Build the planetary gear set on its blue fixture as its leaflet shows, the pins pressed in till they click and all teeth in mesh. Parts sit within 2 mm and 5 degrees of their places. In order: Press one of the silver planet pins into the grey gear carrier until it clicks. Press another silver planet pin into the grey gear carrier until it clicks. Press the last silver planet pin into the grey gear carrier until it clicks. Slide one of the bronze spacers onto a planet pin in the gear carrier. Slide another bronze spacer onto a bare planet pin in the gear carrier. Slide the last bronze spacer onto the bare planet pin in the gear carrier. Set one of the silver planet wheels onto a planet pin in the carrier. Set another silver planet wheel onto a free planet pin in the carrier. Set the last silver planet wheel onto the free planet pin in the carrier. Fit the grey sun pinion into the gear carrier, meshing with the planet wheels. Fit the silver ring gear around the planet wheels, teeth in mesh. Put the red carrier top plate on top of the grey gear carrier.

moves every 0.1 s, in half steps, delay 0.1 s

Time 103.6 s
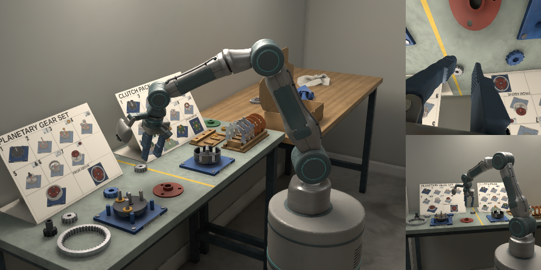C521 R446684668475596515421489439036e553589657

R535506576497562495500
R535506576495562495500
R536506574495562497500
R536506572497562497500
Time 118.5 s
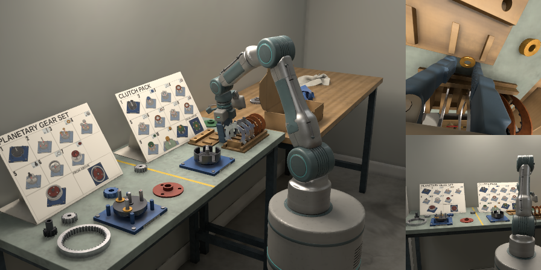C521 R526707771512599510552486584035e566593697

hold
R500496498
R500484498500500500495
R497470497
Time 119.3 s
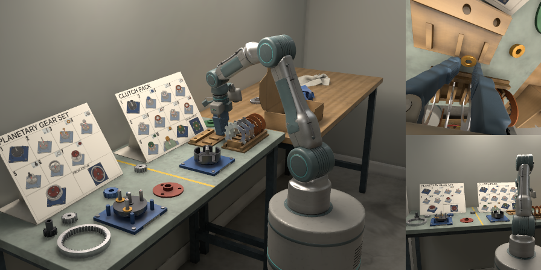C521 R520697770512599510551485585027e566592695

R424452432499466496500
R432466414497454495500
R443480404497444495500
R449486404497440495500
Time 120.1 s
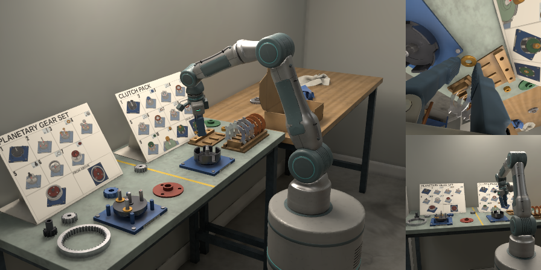C521 R495686737511598518482485597027e563588678

R462490425501438494500
R464490426501440494500
R466490426503440495500
R465490430503438495500
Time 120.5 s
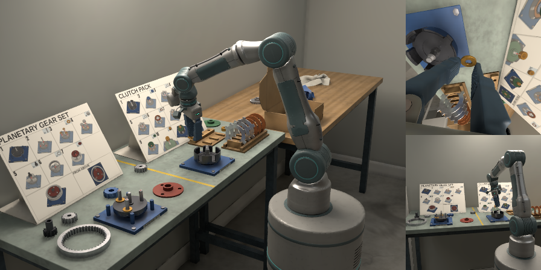C521 R487685722507597523441485579027e564586671

R465492430503438495500
R467492431503438497500
R467492431505438497500
R469492431505438497500
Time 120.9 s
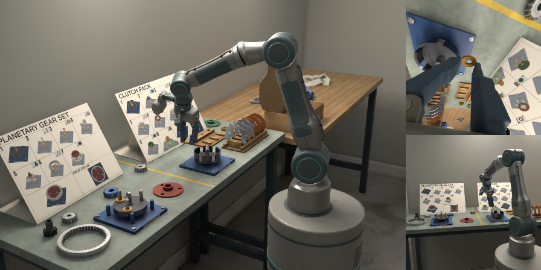C521 R479683707499596528412486545027e565585665

R469494431504440499500
R469494431504440499500
R471494431506438499500
R472494429506438501500
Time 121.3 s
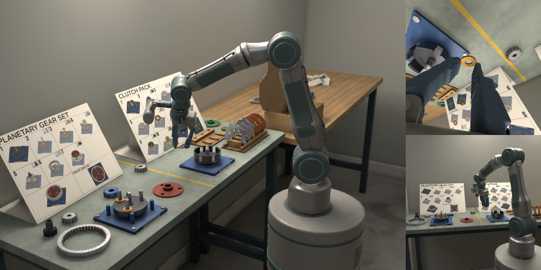C521 R473682693488595529401487502027e568584661

R472494428506438501500
R472494428506438501500
R470496427503438503500
R473496426503438503500
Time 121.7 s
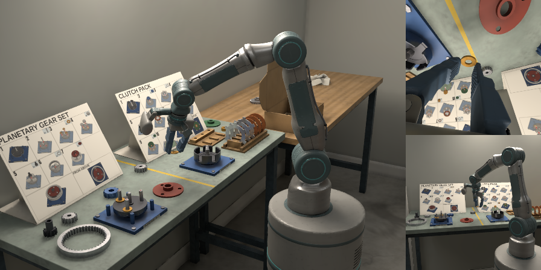C521 R466682678475593526410487458027e571583658

R475496422503438503500
R476496420505438505500
R474496418502438507500
R475496414502438507500
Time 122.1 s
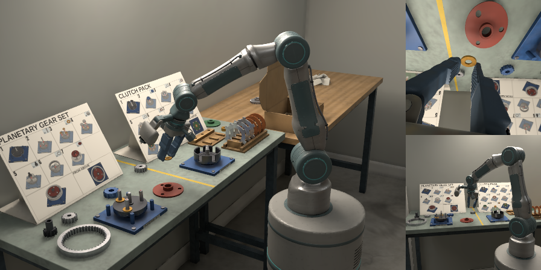C521 R461682661463592516437488423027e572583656

R476498412501438504500
R475498408501438506500
R474498401501438506500
R474496395498438508500
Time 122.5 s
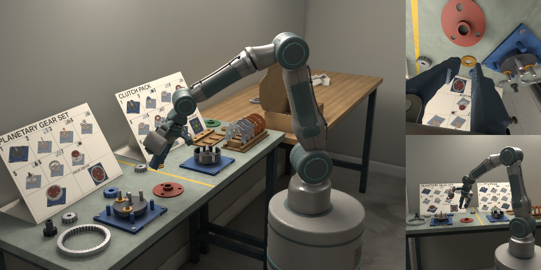C521 R455682643456590499477488403027e571583654

R473500391499440506500
R471500388497442505500
R474504393497448505500
R477504406497458505500
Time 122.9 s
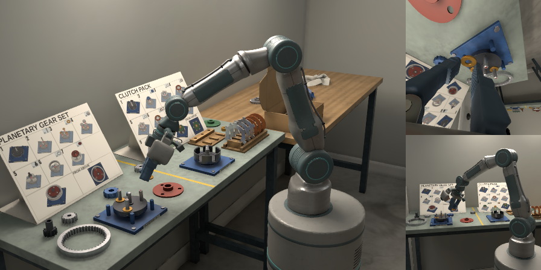C521 R449682620457588481519488403027e564585651

R487508435497474503500
R494510466
R499506487498498501500
hold
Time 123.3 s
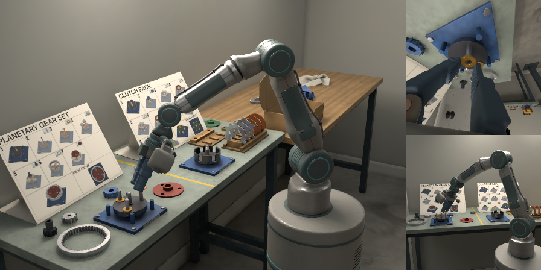C521 R446685608459587473535487407027e558588648

hold
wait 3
R503498503
hold
R503496503
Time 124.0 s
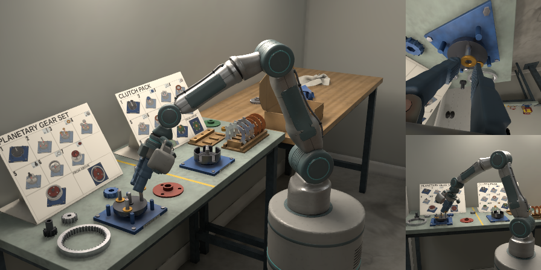C521 R446685608459587473535487407027e558588648

hold
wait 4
R501500502
R500504502
R500508502
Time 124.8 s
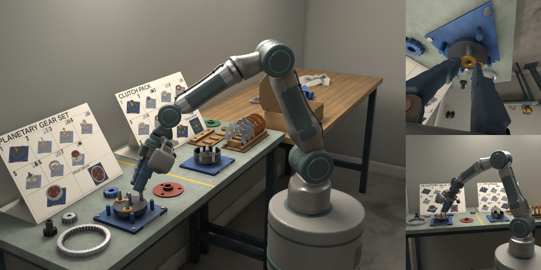C521 R446685609459587473535487407027e558588648

R501512502
R502516500
R504520501
R504522501
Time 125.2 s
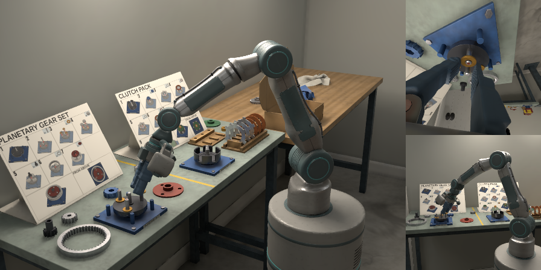C521 R446688609459587473534487407027e556588648

R504522501
R504518501
R504512501
R504504501
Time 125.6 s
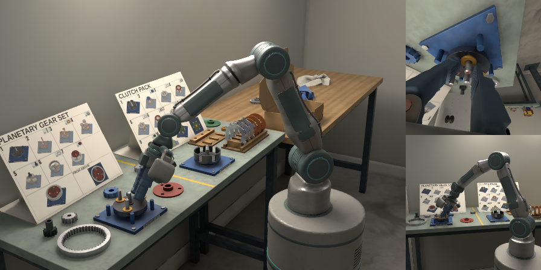C521 R446693609459587473535487407027e554589647

hold
hold
R502498500500498498510
R502498500500498498508
R502498500500500500500
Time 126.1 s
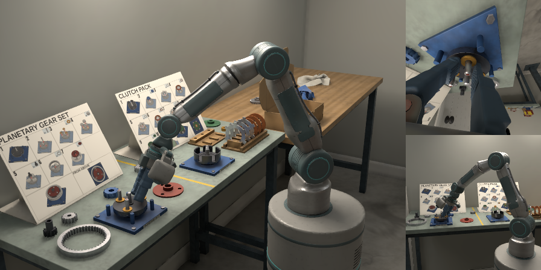C521 R446694609459587473535487407027e554589647

R504496501
R504494501
R502480500
R502464499
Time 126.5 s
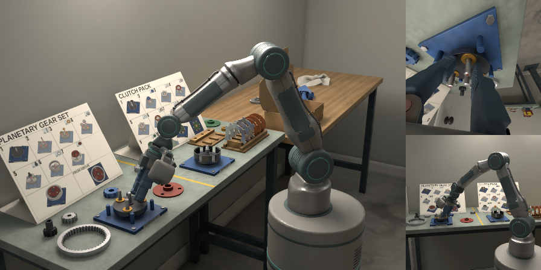C521 R446694609459587473535487407035e554589647

R499444496
R492438490
R475448477501500502500
R457468463
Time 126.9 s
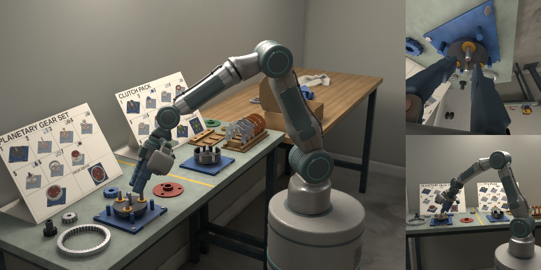C521 R445684608459587473535487407035e557588647

R439492446503500505500
R428510440505500505500
R421520442504500507500
R415524451504502507500
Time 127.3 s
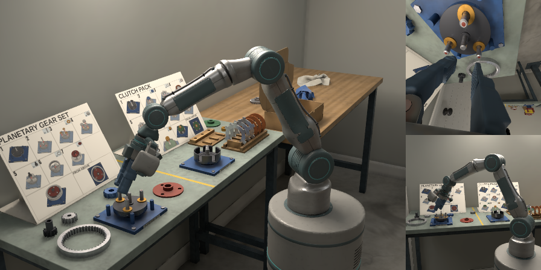C521 R434682598457587475535491407035e547593642

R408526470504502507500
R402526487504500507500
R400524507504500509500
R403524520504500509500
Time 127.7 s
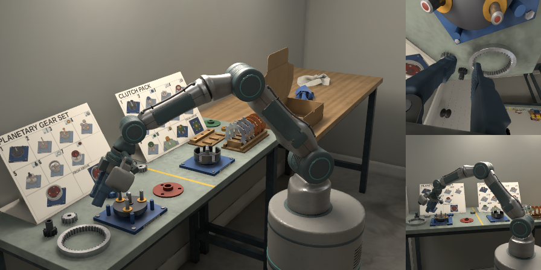C521 R415688590454586479535495406035e532605635

R410524526
R422524525501500504500
R444520518501500504500
R467512511
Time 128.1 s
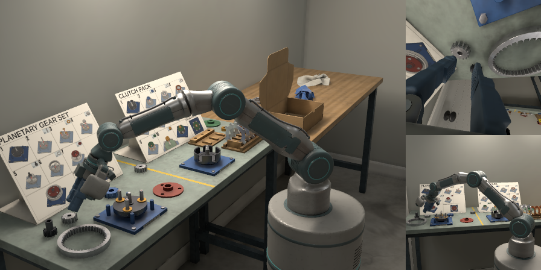C521 R398693594451585480535498406035e518619634

R486502507
R497500503
hold
hold
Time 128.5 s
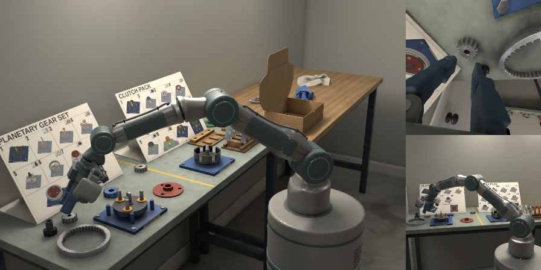C521 R391696596450584481535499406035e514623634

R502496500500500500525
hold
hold
hold
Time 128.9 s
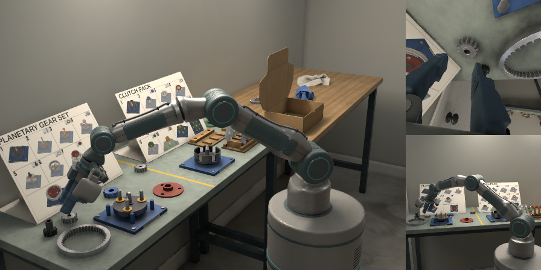C521 R391696596450585481535499406061e514623634

R504496501
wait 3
R507508498501500502500
R511522496
R511530496500502502500
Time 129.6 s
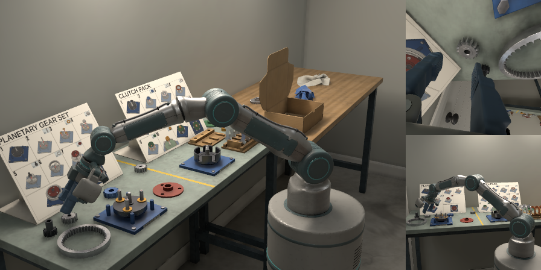C521 R391697595450584481535500406060e514623634

R506530499500502502500
R504526501
R504520501
R503508503
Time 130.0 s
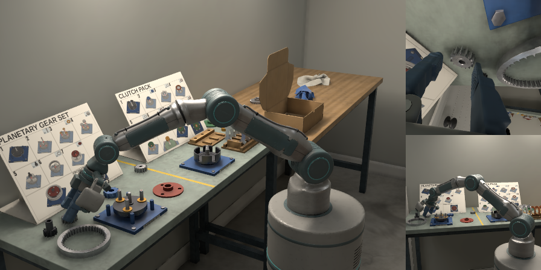C521 R392704595449584482534500406060e514623634

hold
hold
R502496500
R502496500500500500460
R502498500500500500460
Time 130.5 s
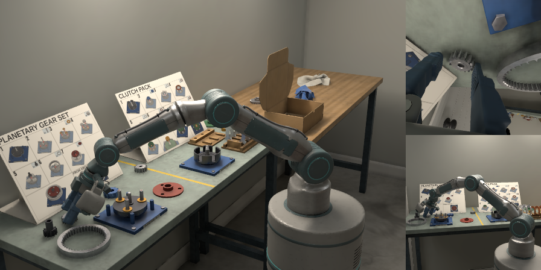C521 R392705595449584482534500406060e514624634

R502498500500500500460
hold
R504496501500500500490
R504496501500500500490
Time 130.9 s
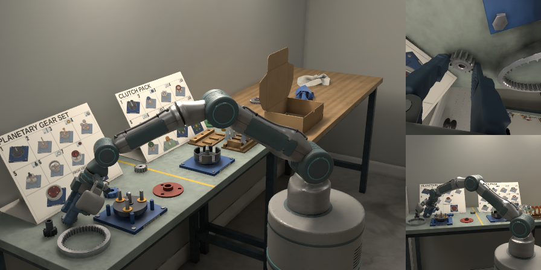C521 R392705595449584482534500406049e514624634

R504494501500500500490
R504484501
R508470500
R525456500500492502500
R548450499500484502500
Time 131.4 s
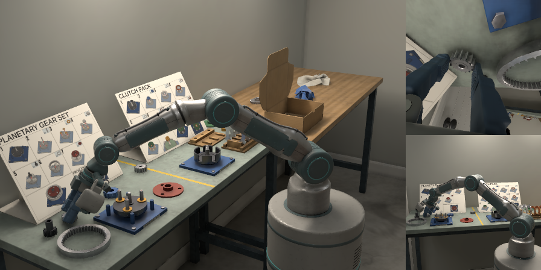C521 R392703595449584481534500406049e515623634

R568446500500476500500
R579448498500468498500
R581452499500464498500
R577458498500462498500
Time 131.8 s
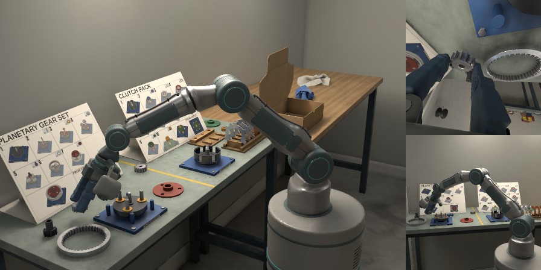C521 R404694595452584473549500413049e524611637

R575462495500462498500
R575462497500462500500
R577462498500462500500
R579462498500462498500
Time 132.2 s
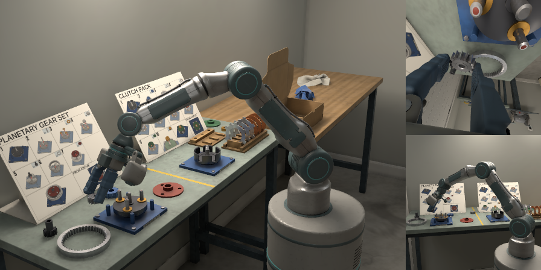C521 R419686594461584462570500428049e533602642

R583464497500464498500
R587468498500466498500
R581480499500472500500
R564494499500480500500
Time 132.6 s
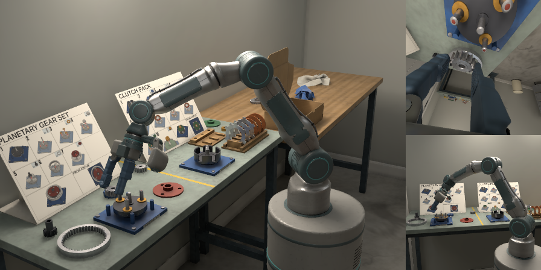C521 R435679594472584453585500448049e543595645

R539510501502488499500
R518518500
R506516501
hold
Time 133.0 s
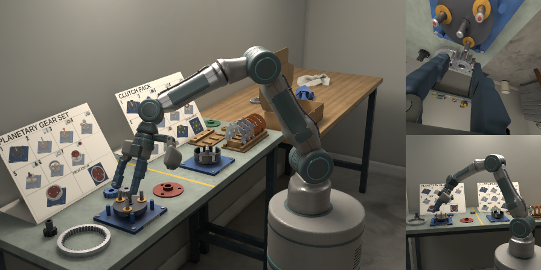C521 R444680594477584452590500457049e547593646

R503494503500500502500
hold
hold
hold
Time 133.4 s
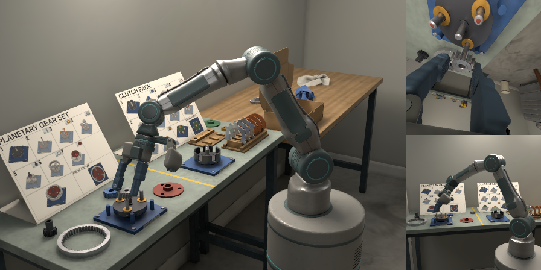C521 R444682594477584451590500457049e547593646

hold
R502496500
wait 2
R502504500
R500512502498502500500
R500516502
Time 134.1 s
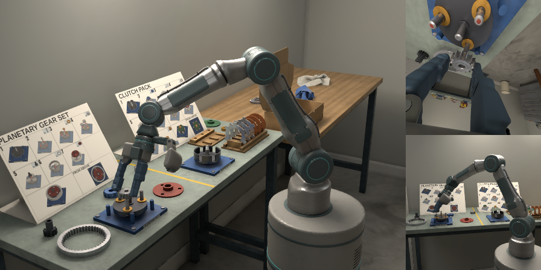C521 R444683594477584451590500457049e547593646

R502514500
R504516499
R504522501
R502526500
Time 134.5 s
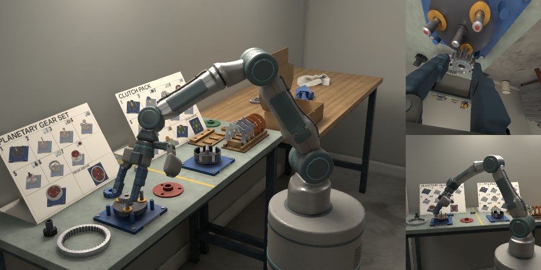C521 R444687594477584451590499456049e545594646

R502524500
R502518500
R502512500
R502504500
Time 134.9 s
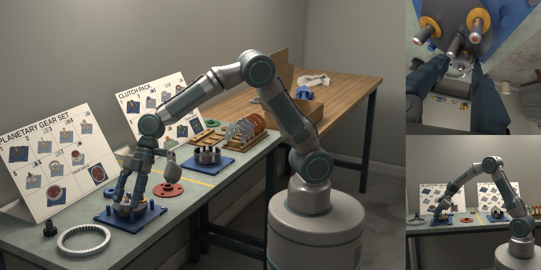C521 R444692594477584451590499456049e543595645

R502500500
hold
hold
R502498500500500500512
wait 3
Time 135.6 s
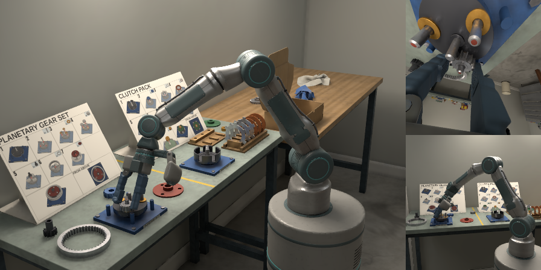C521 R444693594477584451590499456049e543595645

hold
R502496500
R502486500
R504468501
R505450505500502502500
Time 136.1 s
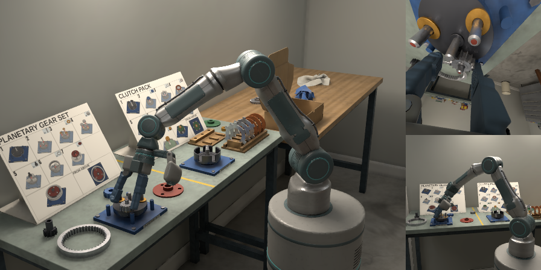C521 R444693593477584451590499456061e543595645

R503440515500506502500
R499448539500512500500
R495462573502522499500
R491482597502530499500
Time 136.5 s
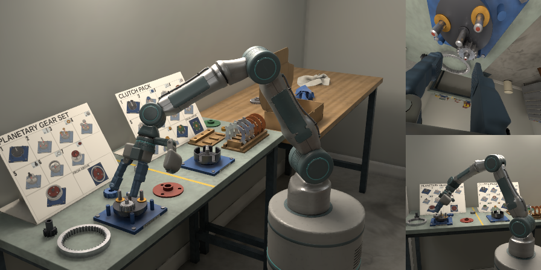C521 R444682597474584452588500452061e548592647

R489498604502536500500
R490510601502538500500
R492512595502540499500
R493514591502540499500
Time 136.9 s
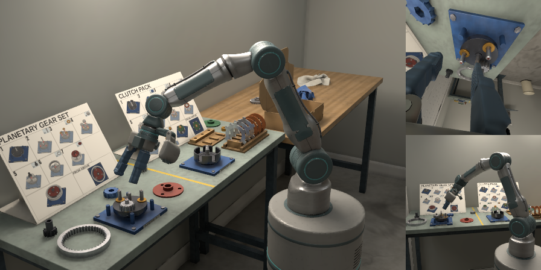C521 R441681617464584460574500433061e553589653

R491514588502540499500
R492514586502540499500
R492514584502540499500
R494514585502538499500
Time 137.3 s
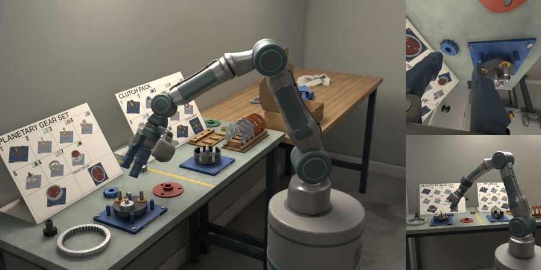C521 R439685636456585472552499415061e555589656

R494514587502538499500
R493514589502540499500
R493514591502540499500
R494514595500540500500
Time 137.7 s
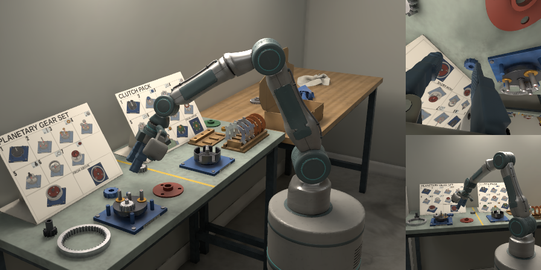C521 R437688653451586486526500404061e554589659

R494516601500540500500
R493518605502538499500
R492520603502532499500
R494520587500524498500
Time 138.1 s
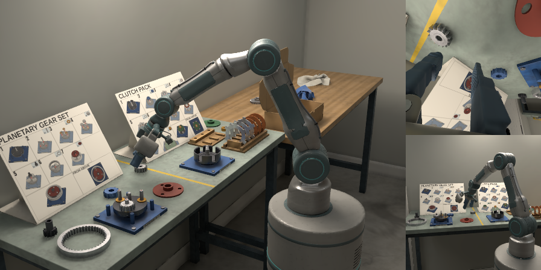C521 R435692674450587500499499400061e551590663

R498516561500514500500
R500510533502508500500
R503502513
hold
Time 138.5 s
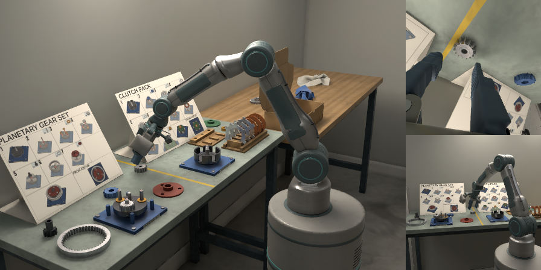C521 R434696687451587506487499401061e548592667

hold
hold
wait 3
R505510497
R507522496
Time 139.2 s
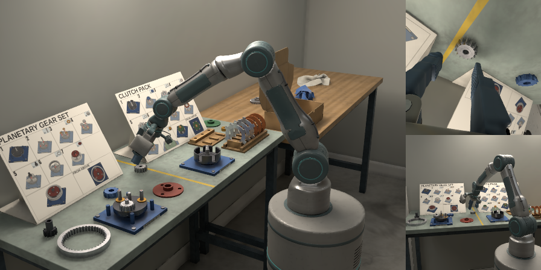C521 R434696688451587507486500401061e548592666

R507532498
R504532501500500500500
R504528501
R502520500
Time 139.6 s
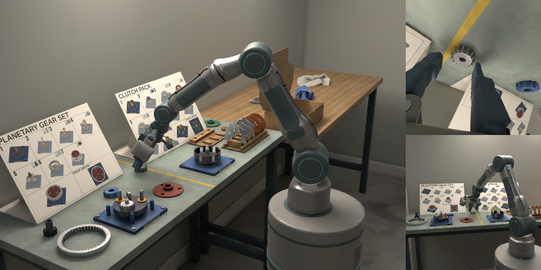C521 R434702687451587507486500401061e545594667

hold
hold
R502496500
hold
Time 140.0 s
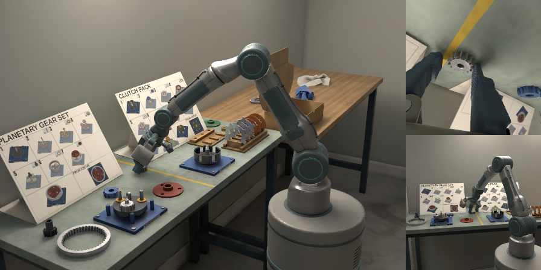C521 R434705687451587507486500401061e544594667

R502498500500500500460
R502498500500500500460
R502498500500500500460
R502496500500500500460
R502496500500500500490
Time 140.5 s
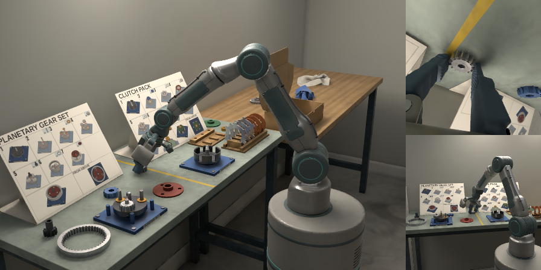C521 R434705687452587507486500401049e544594667

R502496500500500500490
R502494500500500500490
R502480500
R502464499
R504458493
